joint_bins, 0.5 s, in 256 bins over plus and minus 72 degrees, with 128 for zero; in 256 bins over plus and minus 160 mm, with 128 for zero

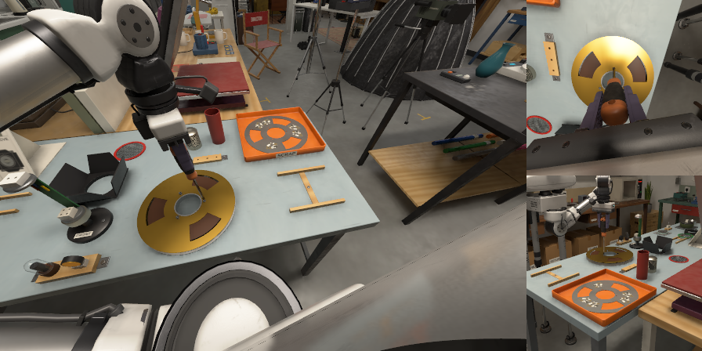R joints -77 115 57 121 51 102 25, 558 32 190, 0 0 -100, -99 -16 0, 31. Torso joints 526. Base. Camera 242 -28 454, 61 -23 -76, -36 -93 0

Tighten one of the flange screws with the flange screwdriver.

128 128 128 128 128 127 24 51 128 128 128 128
